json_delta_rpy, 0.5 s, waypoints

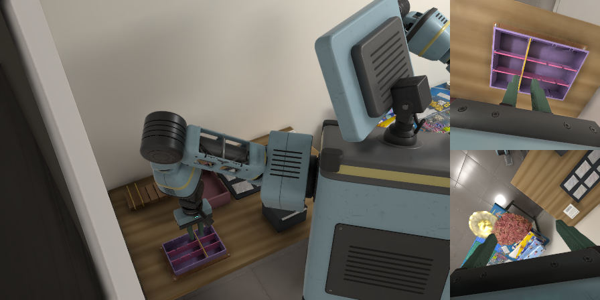R 485 10 457, 0 0 -100, 0 100 0, 110. L 38 529 74, -1 0 -100, -65 76 1, 22. Base. Camera -695 190 1075, 74 22 -63, 25 -97 -5

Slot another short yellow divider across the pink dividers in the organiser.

{"right": {"position": {"x": 0.2, "y": 0.1, "z": 0.1}}, "left": {"position": {"x": 96.3, "y": 166.1, "z": 23.8}, "rotation": {"roll": -0.3, "pitch": -0.1, "yaw": -0.6}}, "base": {"forward": 0.0, "left": -0.1, "turn_left": 0.0}}
